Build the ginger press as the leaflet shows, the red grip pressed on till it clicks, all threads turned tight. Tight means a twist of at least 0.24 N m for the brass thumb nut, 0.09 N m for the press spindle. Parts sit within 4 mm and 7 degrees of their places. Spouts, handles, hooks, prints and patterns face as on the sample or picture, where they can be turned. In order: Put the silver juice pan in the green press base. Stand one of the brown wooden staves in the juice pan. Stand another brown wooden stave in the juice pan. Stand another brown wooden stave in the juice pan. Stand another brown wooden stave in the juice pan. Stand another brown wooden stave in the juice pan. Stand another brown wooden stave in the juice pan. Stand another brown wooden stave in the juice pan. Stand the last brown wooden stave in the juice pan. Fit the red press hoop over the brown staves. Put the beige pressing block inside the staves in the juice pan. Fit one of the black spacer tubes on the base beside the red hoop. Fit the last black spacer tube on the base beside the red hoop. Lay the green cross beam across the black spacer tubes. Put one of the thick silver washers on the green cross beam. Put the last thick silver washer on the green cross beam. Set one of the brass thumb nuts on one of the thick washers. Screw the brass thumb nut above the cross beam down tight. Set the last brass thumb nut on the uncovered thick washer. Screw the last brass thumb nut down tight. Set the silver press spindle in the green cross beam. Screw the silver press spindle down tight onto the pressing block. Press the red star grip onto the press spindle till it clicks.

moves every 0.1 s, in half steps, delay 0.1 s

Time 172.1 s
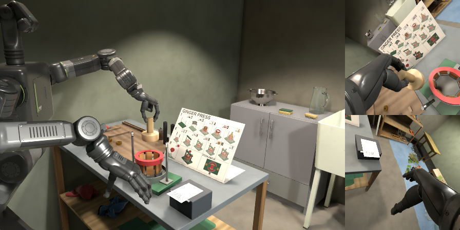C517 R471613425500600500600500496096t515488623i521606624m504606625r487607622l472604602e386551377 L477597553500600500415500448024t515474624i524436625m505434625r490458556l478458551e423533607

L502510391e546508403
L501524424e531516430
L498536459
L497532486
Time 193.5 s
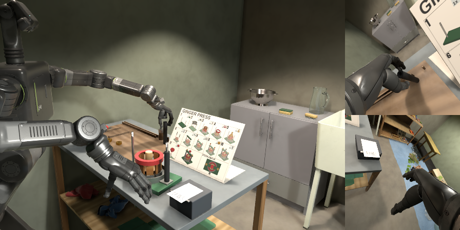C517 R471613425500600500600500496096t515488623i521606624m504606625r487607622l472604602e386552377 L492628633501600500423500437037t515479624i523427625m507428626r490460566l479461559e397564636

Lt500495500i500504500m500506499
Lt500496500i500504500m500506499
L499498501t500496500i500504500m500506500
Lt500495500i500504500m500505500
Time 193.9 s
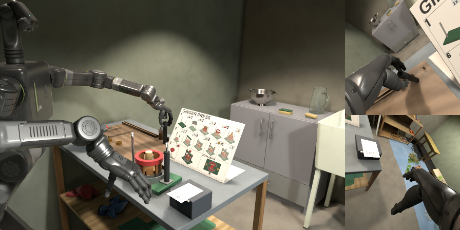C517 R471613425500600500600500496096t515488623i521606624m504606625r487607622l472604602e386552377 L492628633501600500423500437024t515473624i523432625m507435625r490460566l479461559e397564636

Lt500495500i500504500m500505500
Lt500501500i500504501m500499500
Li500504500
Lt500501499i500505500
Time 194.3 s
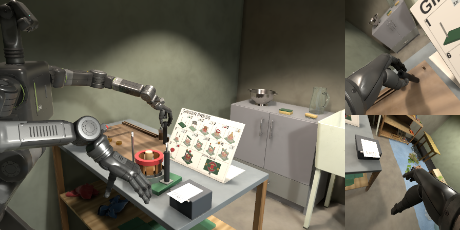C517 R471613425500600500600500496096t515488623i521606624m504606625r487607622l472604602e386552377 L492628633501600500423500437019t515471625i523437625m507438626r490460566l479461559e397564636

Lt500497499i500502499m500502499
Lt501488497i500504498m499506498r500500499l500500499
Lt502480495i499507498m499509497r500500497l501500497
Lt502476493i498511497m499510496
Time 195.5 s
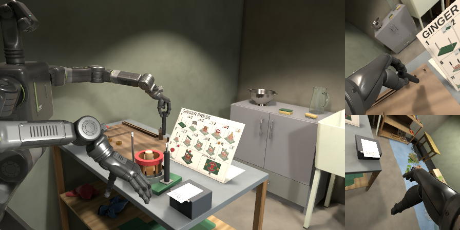C517 R471613426500600500600500496096t515488623i521606624m504606625r487607622l472604602e386552377 L490610627501600500423500437015t515469624i524439625m506440625r490460559l479460553e396556638

L455422396
L455424393t502480493r499499499
L455424393
Re500498500 L455428393e535466475
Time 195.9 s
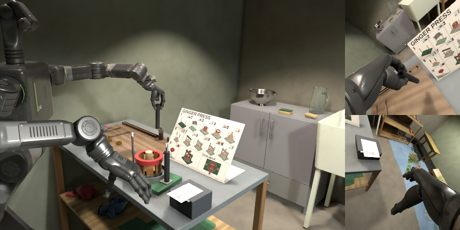C517 R471613425500600500600500496096t515488623i521606624m504606625r487607622l472604602e386552377 L482594607501600500423501437015t515469624i524439626m505440625r490459557l479459551e397551637

L454436389r500498499l500499500e543462469
L452448385
L449460379e554468452
L448470375e554444444
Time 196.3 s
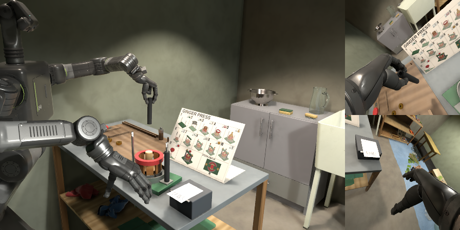C517 R471613425500600500600500496096t515488623i521606624m504606625r487607622l472604602e386552377 L473582585501600500423501437014t515469624i524439626m505440625r490457556l478458551e405545632

L448474372e552412428
L449476377e543396420
L452482391e534402419
L460490412e522420427
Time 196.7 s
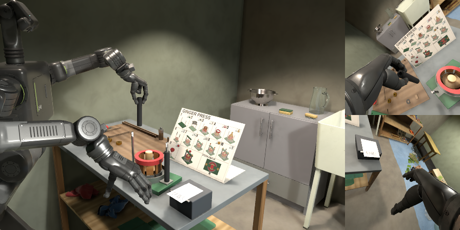C517 R471613425500600500600500496096t515488623i521606624m504606625r487607622l472604602e386552377 L463577561501600500423501437014t515469624i524439626m505440625r490457556l478458551e415530618

L475498445e513450449
L485504472e505472472
Le501488487
hold
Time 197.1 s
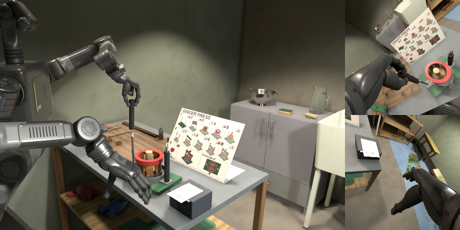C517 R471613425500600500600500496096t515488623i521606624m504606625r487607622l472604602e386552377 L458576547501600500423501437014t515469624i524439626m505440625r490457556l478458551e418518607

hold
hold
hold
L499500501
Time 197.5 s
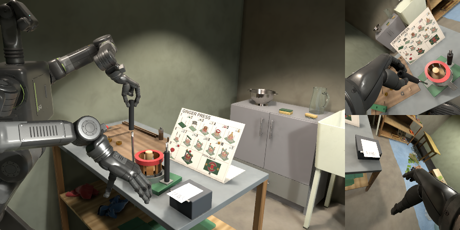C517 R471613425500600500600500496096t515488623i521606624m504606625r487607622l472604602e386552377 L458576547500600500423500437014t515469624i524439626m505440625r490457556l478458551e418518607

L497502503
L497504503500500497500
L499504504t501481493i498513495
L499504504498500496500
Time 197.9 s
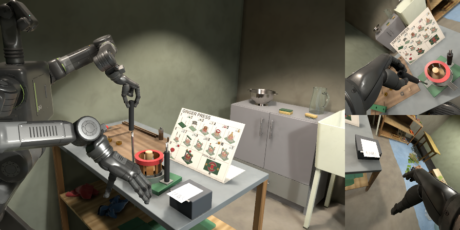C517 R471613425500600500600500496096t515488623i521606624m504606625r487607622l472604602e386552377 L458577547501600500423501437014t515469624i524439626m505440625r490457556l478458551e418518607

L497506503498500496500
L497508503
L497510503
L499510501
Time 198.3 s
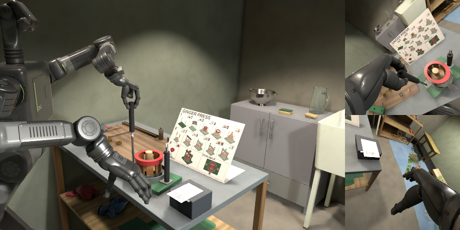C517 R471613425500600500600500496096t515488623i521606624m504606625r487607622l472604602e386552377 L457579547503600499423502437014t515469624i524440625m505440625r490457556l478458551e418519608

L499510501
L499512501
L499512504
L499512504
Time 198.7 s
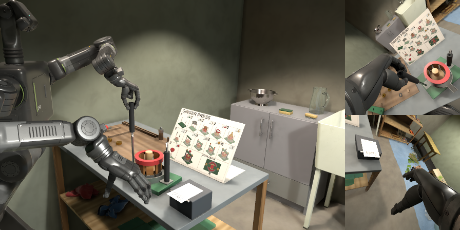C517 R471613425500600500600500496096t515488623i521606624m504606625r487607622l472604602e386552377 L458580547504600499423503437014t515469624i524441625m505440624r490457556l478458551e419520608

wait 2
L499508504
L499502504
L499492504
L500484503
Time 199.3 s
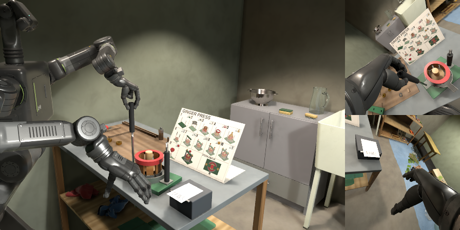C517 R471613425500600500600500496096t515488623i521606624m504606625r487607622l472604602e386552377 L457579547504600499423502437014t515469624i524441625m505440624r490457556l478458551e418520608

L499480501
L499480501
hold
hold
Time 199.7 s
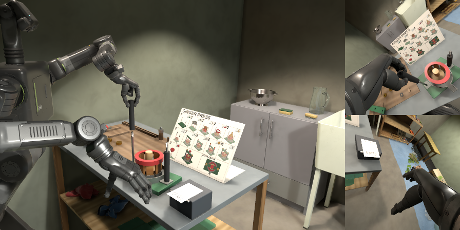C517 R471613425500600500600500496096t515488623i521606624m504606625r487607622l472604602e386552377 L458576547503600499423502437014t515469624i524441625m505440625r490457556l478458551e418518608

hold
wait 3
L499498504
hold
hold
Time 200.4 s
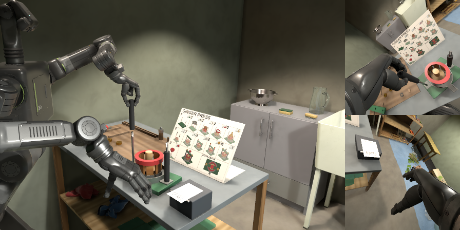C517 R471613425500600500600500496096t515488623i521606624m504606625r487607622l472604602e386552377 L458576547503600499423502437014t515469624i524441625m505440625r490457556l478458551e418518608

hold
L499502501501500499500
L499504501t502480494m501510496
L499508501501500501500
L499510501501500501500
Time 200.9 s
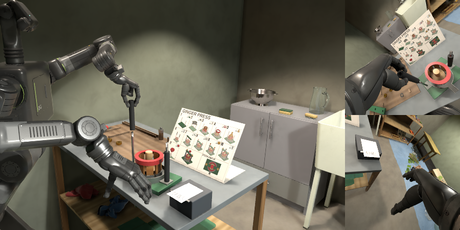C517 R471613425500600500600500496096t515488623i521606624m504606625r487607622l472604602e386552377 L458577547504600500423503437014t515470624i524441625m506440625r490457556l478458551e418519608

L499512501501500501500
L499512501
L499510501
L499512501
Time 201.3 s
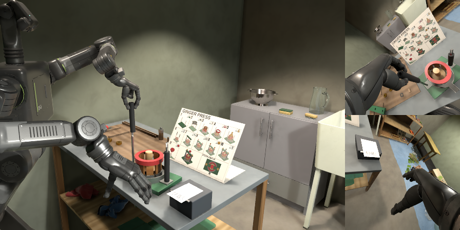C517 R471613425500600500600500496096t515488623i521606624m504606625r487607622l472604602e386552377 L458579547503600501423503437015t514470624i524441625m507440625r490457556l478458551e419520607

L499514501
L497516503
hold
hold
hold
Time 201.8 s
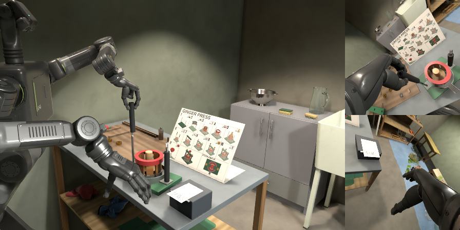C517 R471613425500600500600500496096t515488623i521606624m504606625r487607622l472604602e386552377 L458580547504600501423504437014t514470624i524441625m507440625r490457556l478458551e419520607

L497510503
L497504503t503479493m499509496
L499494504
L499486504e496486496
L499480501
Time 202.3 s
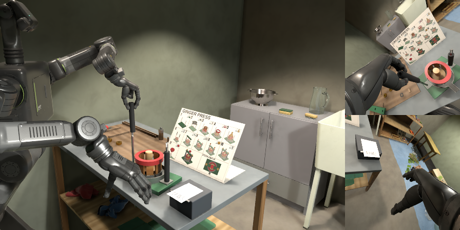C517 R471613425500600500600500496096t515488623i521606624m504606625r487607622l472604602e386552377 L458579547503600501423503437014t515470624i524441625m506440625r490457556l478458551e419520607

L499480501
hold
hold
L499498501
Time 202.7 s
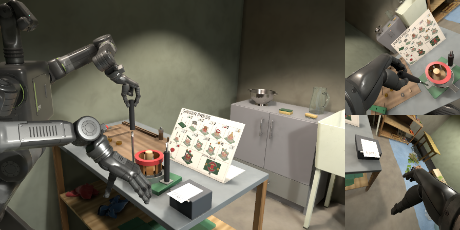C517 R471613425500600500600500496096t515488623i521606624m504606625r487607622l472604602e386551377 L458576547503600501423503437014t515470624i524441625m506440625r490457556l478458551e418518607

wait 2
L499500501501500501500
L499502501
L500506503501500501500
L500508503501500501500
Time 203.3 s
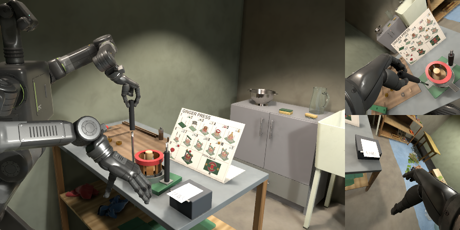C517 R471613425500600500600500496096t515488623i521606624m504606625r487607622l472604602e386551377 L458577547502600502423503437014t515470624i524441625m506440625r490457556l478458551e418518607

L500510503
L499510501501500501500
L497512503
L497512503
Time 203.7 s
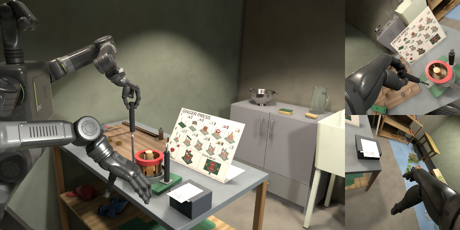C517 R471613425500600500600500496096t515488623i521606624m504606625r487607622l472604602e386551377 L458579547501600503422502437014t515470624i524441625m506440625r490457556l478458551e419519606

L497510503
L499506501
hold
hold
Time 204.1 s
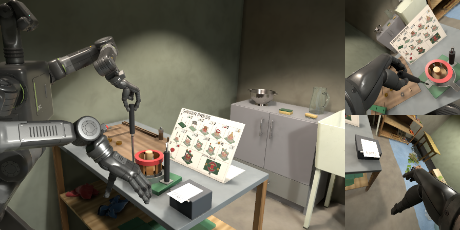C517 R471613425500600500600500496096t515488623i521606624m504606625r487607622l472604602e386551377 L458581547501600503422503437014t515470624i524441625m506440625r490457556l478458551e420520606

hold
L499512501
L499528501
L497546503
L500556503
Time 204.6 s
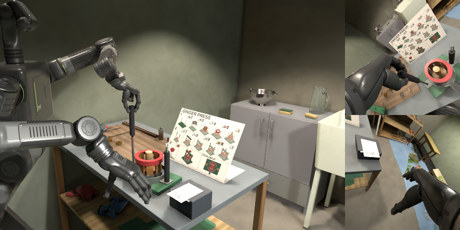C517 R471613425500600500600500496096t515488623i521606624m504606625r487607622l472604602e386551377 L458584547501600503422502437014t515470624i524441625m506440625r490457556l478458551e421522606

L499566501e515530493
L499566501e515530487
L497566503
L497566503
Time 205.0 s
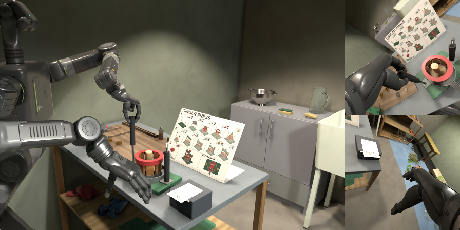C517 R471613425500600500600500496096t515488623i521606624m504606625r487607622l472604602e386551377 L458597547501600503423503437014t515470624i524441625m506440625r490457556l478458551e423527605

L497566503
L499566501
L499566501e513538490
L499562501e511532488
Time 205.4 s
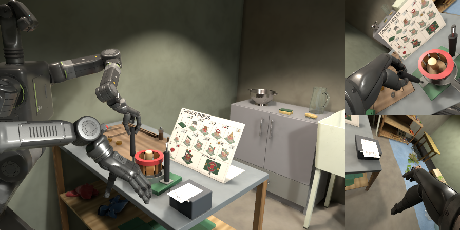C517 R471613425500600500600500496096t515488623i521606624m504606625r487607622l472604602e386552377 L458610547501600503423502437014t515470624i524441625m506440625r490457556l478458551e426536603

L499554501
L499540501
L499526501
L499514501
